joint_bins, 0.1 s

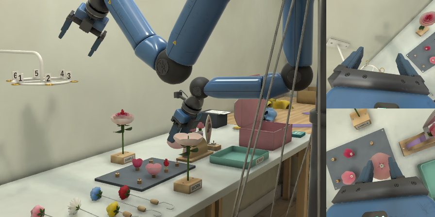R joints -8 -10 97 -13 -59 -155, 475 -204 897, 48 -12 -87, -24 -97 0, 44. L joints -9 24 114 2 -95 128, 649 118 1245, 68 -14 -72, -67 -52 -53, 94. Torso joints 845. Base. Camera -385 1310 1296, 51 -84 -16, -86 -52 0

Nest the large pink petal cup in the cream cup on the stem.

122 124 144 128 116 127 127 128 128 128 128 128 128 255 128 128 128 128
